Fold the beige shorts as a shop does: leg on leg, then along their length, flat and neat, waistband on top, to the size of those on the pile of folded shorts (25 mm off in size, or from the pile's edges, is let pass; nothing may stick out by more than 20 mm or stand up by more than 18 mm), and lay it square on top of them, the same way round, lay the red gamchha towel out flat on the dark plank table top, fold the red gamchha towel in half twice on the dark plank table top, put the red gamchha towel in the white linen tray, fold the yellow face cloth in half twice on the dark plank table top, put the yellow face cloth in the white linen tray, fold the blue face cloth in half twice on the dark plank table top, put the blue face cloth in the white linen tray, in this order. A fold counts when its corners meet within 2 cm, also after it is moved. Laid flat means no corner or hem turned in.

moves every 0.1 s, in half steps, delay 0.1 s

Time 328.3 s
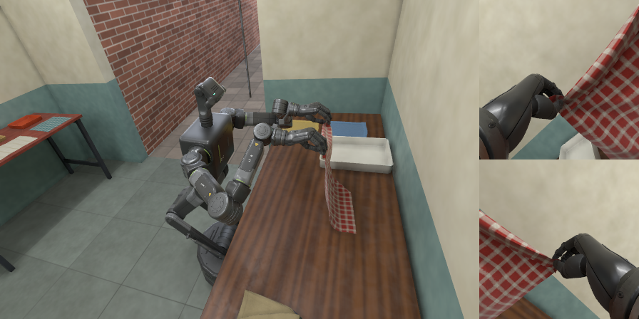C535 R557637446565569470572430495000t517546622i524558625m503552624r488551622l473552609e466662407 L578647513571569486439570538000t515450620i521439626m503441625r487445622l472443609e540680591

R481398513 L482398515
R476402516 L476400516
R470414518 L470414518
R466428520e505450515 L469428521e503466491
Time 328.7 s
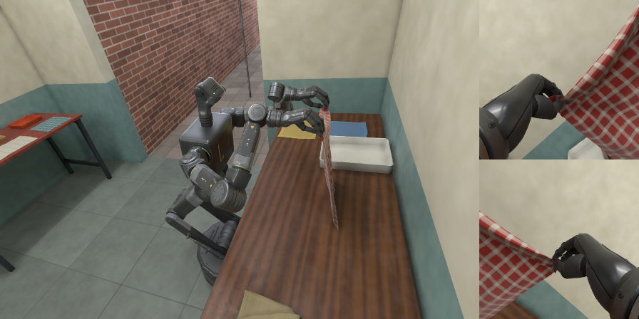C535 R553618448565569470572430495000t517546622i524558625m503552624r488551622l473552609e470651411 L575628515571569486439570538000t515450620i521439626m503441625r487445622l472443609e542667587

R465452520 L463452521e499460496
R459474522 L458476520
R449490525 L449490525
R437494527 L439496527
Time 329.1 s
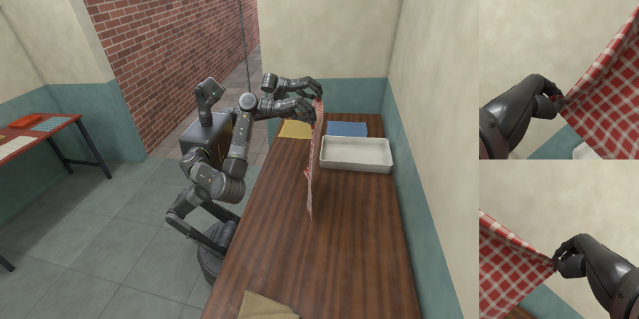C535 R546610452566569470571430495000t517546622i524558625m503552624r488551622l473552609e470643413 L568620519571569486439570538000t515450620i521439626m503441625r487445622l472443609e542659586

R426498531 L426496531e497468522
R416498534 L415498535e492446539
R420498533 L421498535e488440540
R434498528e480472496 L434498528e489442537
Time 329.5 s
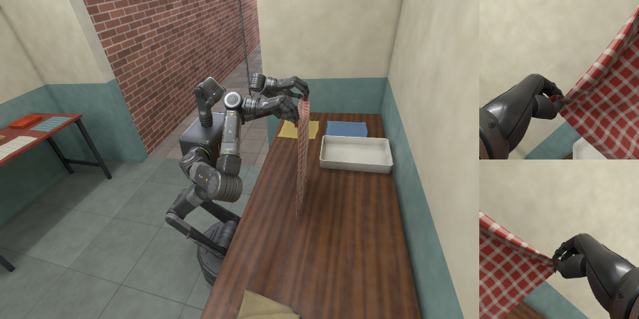C535 R532610458566569470571430495000t517546622i524558625m503552624r488551622l473552609e468641412 L553620525571569486440570538000t515450620i521439626m503441625r487445622l472443609e542653590

R460498518e480476496 L461500517e489460529
L484498508e493478517
hold
hold
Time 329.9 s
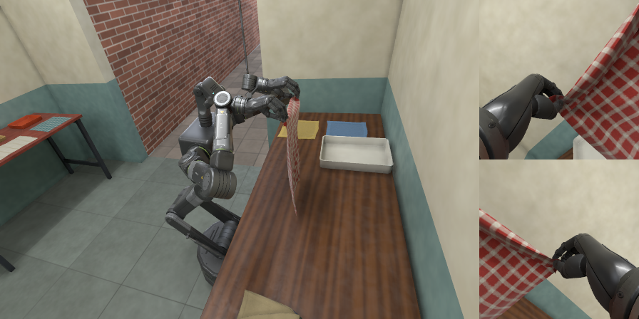C535 R525610461566569469571430495000t517546622i524558625m503552624r488551622l473552609e465637411 L546620528571569486439570538000t515450620i521439626m503441625r487445622l472443609e539645596

hold
hold
hold
B499500500
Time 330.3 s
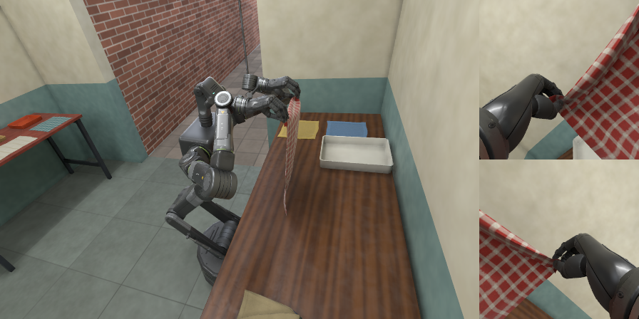C535 R525610460565569470572430495000t517546622i524558625m503552624r488551622l473552609e465637411 L547620528571569486439570538000t515450620i521439626m503441625r487445622l472443609e539645595

B492500500
B480500501
B467500501
B457500501
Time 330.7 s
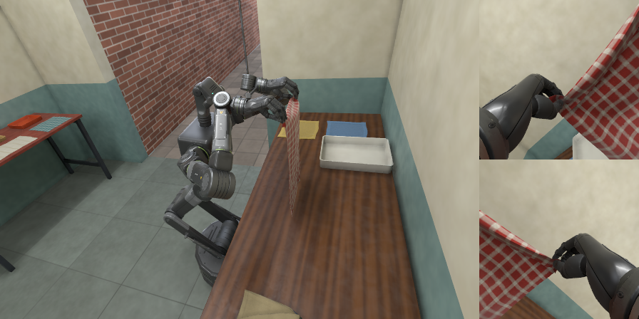C535 R522611462565570470572431495000t517546622i524558625m503552624r488551622l473552609e461637413 L543621529570570486439569538000t515450620i521439626m503441625r487445622l472443609e536645597

B447499501
B441499502
B438500502
B437500502
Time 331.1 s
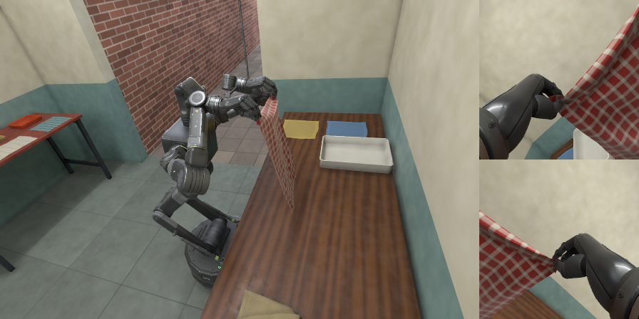C535 R498610470566569470571430496000t517546622i524558625m503552624r488551622l473552609e441636419 L519620537571569486439570537000t515450620i521439626m503441625r487445622l472443609e515644603

B439499502
B445499501
B450500501
B460500501
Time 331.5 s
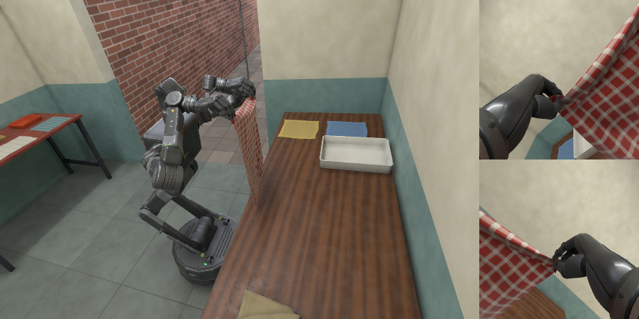C535 R474610478566569470571430496000t517546622i524558625m503552624r488551622l473552609e417637427 L495620545571569487439570537000t515450620i521439626m503441625r487445622l472443609e490645612

B471500501
B483500501
hold
hold
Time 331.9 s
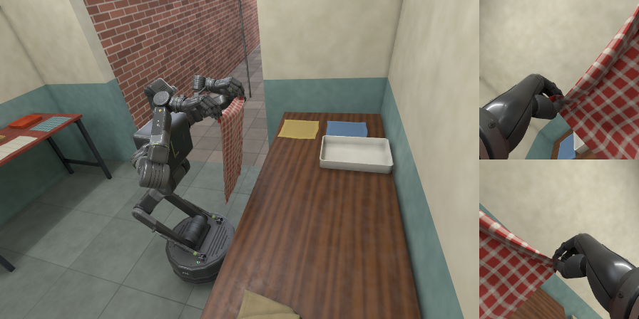C535 R463609482566569470571430496000t517546622i524558625m503552624r488551622l473552609e405637431 L484620549571569487439570537000t515450620i521439626m503441625r487445622l472443609e477645616

hold
hold
hold
hold
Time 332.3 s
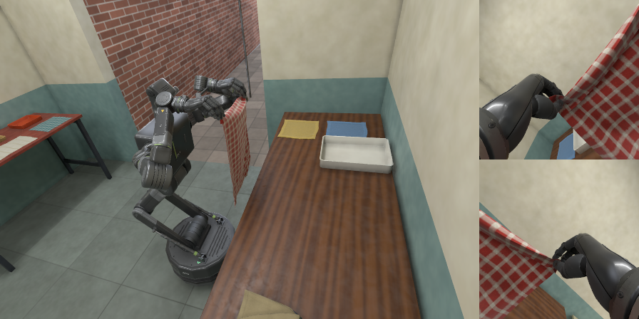C535 R465610481566569470572430496000t517546622i524558625m503552624r488551622l473552609e405637431 L486620548571569487438570537000t515450620i521439626m503441625r487445622l472443609e477645616

hold
hold
hold
hold
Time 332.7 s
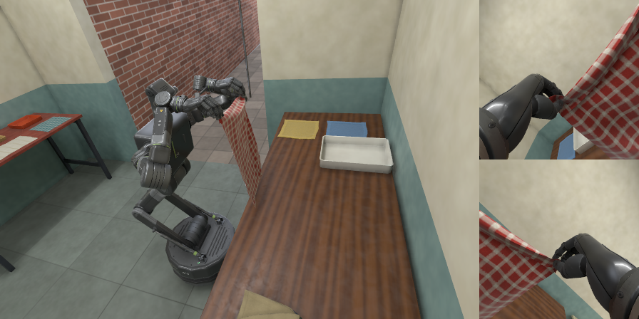C535 R464610481566569470572430496000t517546622i524558625m503552624r488551622l473552609e405637431 L485620549571569487439570537000t515450620i521439626m503441625r487445622l472443609e477645616

hold
hold
hold
hold
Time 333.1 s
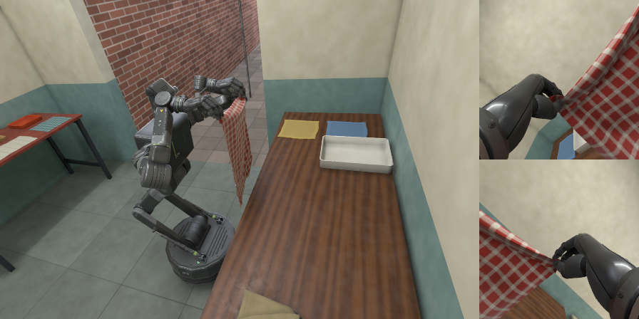C535 R465610481566569470572430496000t517546622i524558625m503552624r488551622l473552609e405637431 L485620549571569487439570537000t515450620i521439626m503441625r487445622l472443609e477645616

R494498502 L496498501
R481502506501500502500e487488498 L485502505501500502500e495486512
R464506511501502504500e470476493 L473508507501502504500e491468524
R449516516502502506500e455466489 L461516510502502506500e484462535
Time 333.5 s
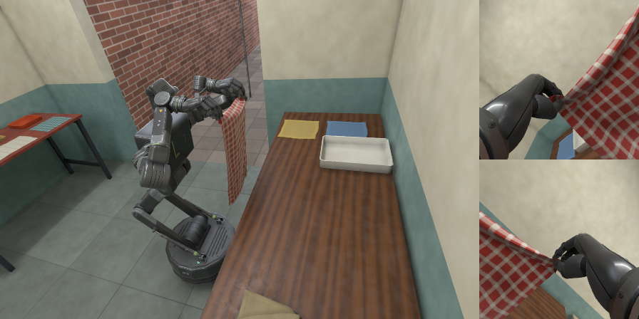C535 R463611482565570471572431496000t517546622i524558625m503552624r488551622l473552609e404636431 L484621549570570487438569537000t515450620i521439626m503441625r487445622l472443609e477644617

R446526515502502508500e450468489 L457526511502502508500e482466535
R463540510503500510500e457482489 L471540509503502510500e484480535
R485552505504500511500e475502487 L489552504503500510500e489494533
R501566502504500511500 L500566500504500511500e489498533
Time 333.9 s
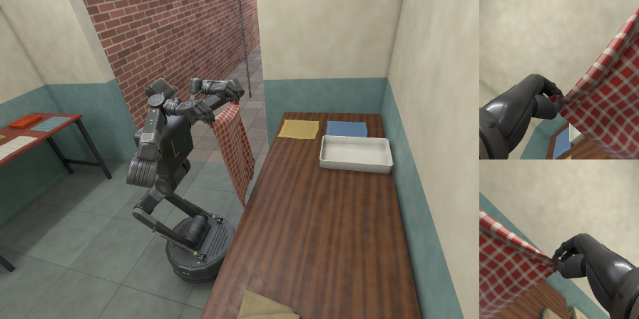C535 R454617484562573471575435494000t517546622i524558625m503552624r488551622l473552609e395631429 L477627551567573487435566539000t515450620i521439626m503441625r487445622l472443609e474638624

R504576501503500510500 L504574501504500511500e487498538
R502576499503500510500 L503576501503500510500e487498538
R500576500503500510500 L501576502503500510500e487498533
R502572499503500510500 L500570500503500510500e489496525
